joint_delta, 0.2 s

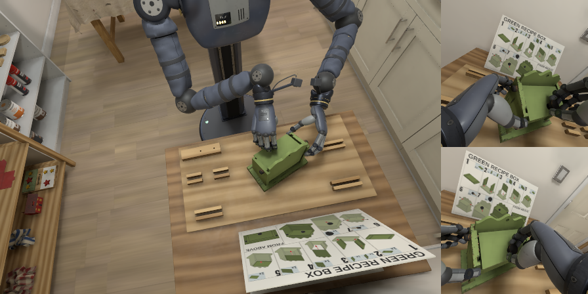R joints 30 2 -58 110 -23 -102 76, 502 32 951, 32 12 -94, 88 -40 25, 20, tips 15 29 125, 21 63 126, 4 64 125, -13 58 122, -27 60 109. L joints 8 47 -35 116 18 -27 96, 511 122 917, 27 -82 -50, -95 -31 -1, 79, tips 15 -1 125, 21 -95 126, 4 -95 125, -12 -90 122, -28 -92 108. Torso joints 738. Camera 816 -138 1685, -43 -1 -90, 24 96 -12

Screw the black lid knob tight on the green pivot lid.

R502465503468468448552485t501507499i499495498m500498500r500500500l500500500 L499499500500498500500485t501485501i499509501m501507500r500499500l500500500
